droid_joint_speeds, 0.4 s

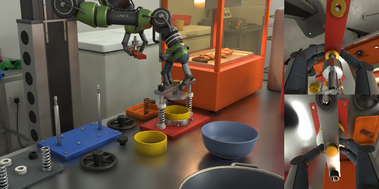R joints -33 20 67 -25 -54 -138, 570 57 156, 0 0 -100, -100 0 0, 28, tips 0 -22 145, 12 22 147, -12 22 146. L joints -31 -44 133 -40 -90 -88, 210 229 213, 0 0 -100, 49 87 0, 29, tips 0 25 145, 12 -22 146, -12 -22 146. Torso joints 837. Base. Camera 1282 -932 488, -63 72 -29, 75 66 0

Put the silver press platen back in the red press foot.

[0.00, 0.04, -0.22, -0.06, 0.16, 0.10, 0.90, 0.000, 0.000, 0.000, 0.000, 0.000, 0.000, 0.000, 0.000, 0.000, 0.00, 0.00, 0.00, 0.00, 0.00, 0.00, 0.89, 0.000, 0.000, 0.000, 0.000, 0.000, 0.000, 0.000, 0.000, 0.000, 0.000, 0.000, 0.000, 0.000]
